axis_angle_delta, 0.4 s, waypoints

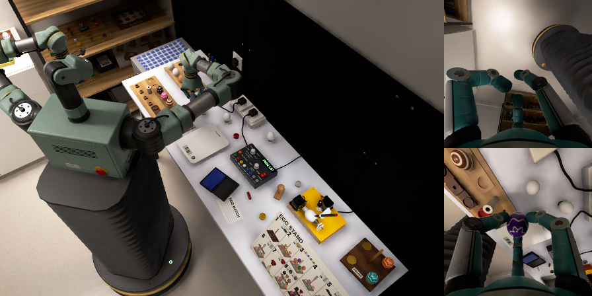R 517 -230 161, 1 0 -100, -25 -97 0, 34, tips 0 -26 146, 21 12 146, -22 12 146. L 419 301 267, 0 0 -100, -1 -100 0, 10, tips 0 0 147, 16 -10 109, -16 -10 108. Base. Camera -596 -589 1362, 57 11 -81, 19 -98 0

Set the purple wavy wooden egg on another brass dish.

right position: -5.8 -15.9 -0.4; rotation: -0.33 0.94 -0.10 0.3; gripper: 1.9; thumb: 0.0 0.8 -0.3; index: -0.9 -0.5 -0.4; middle: 1.1 -0.6 -0.5
left position: 0.0 -0.1 0.0; gripper: 1.0; thumb: 0.0 0.0 0.0; index: 0.0 0.0 0.0; middle: 0.0 0.0 0.0
base: 0.0 0.0 0.0
